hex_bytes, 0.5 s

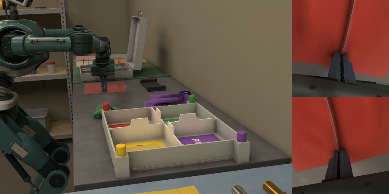R -217 387 1659, 0 100 2, 99 -1 11, 2. L -238 388 1850, -1 100 0, -99 -1 -11, 3. Base. Camera 401, -1 25 97, 100 4 0

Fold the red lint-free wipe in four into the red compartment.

7FA80E718800800800F937FE7FD725800800800FFF800800800
